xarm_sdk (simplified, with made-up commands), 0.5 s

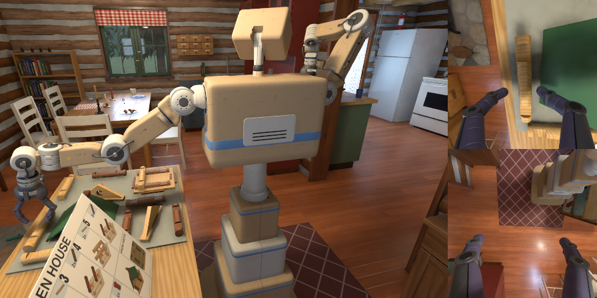R 283 -376 383, 0 0 -100, 0 100 0, 126, tips 0 -74 146, 0 74 147. L -35 824 67, 0 12 -99, 0 -99 -12, 48, tips 0 33 146, 0 -32 146. Base. Camera -867 344 635, 89 -21 -40, -24 -97 -1
right.set_servo_cartesian([283.1, -375.6, 382.5, 179.9, 0.0, -180.0])
right.set_gripper_position(850)
right.move_thumb(0.0, -74.4, 146.1)
right.move_index(0.0, 73.7, 146.7)
left.set_servo_cartesian([-34.8, 824.5, 66.8, -173.0, 0.3, -0.2])
left.set_gripper_position(327)
left.move_thumb(0.0, 32.6, 145.5)
left.move_index(0.0, -32.5, 146.3)
base.move(0.0, 0.0, 0.0)

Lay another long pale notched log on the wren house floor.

right.set_servo_cartesian([283.4, -375.6, 381.6, 179.9, -0.1, -180.0])
right.move_index(0.0, 73.6, 146.8)
left.set_servo_cartesian([-35.9, 824.4, 46.8, -173.0, -0.1, 0.3])
left.set_gripper_position(267)
left.move_thumb(0.0, 28.6, 145.5)
left.move_index(0.0, -27.5, 146.3)
base.move(0.0, 0.1, 0.0)
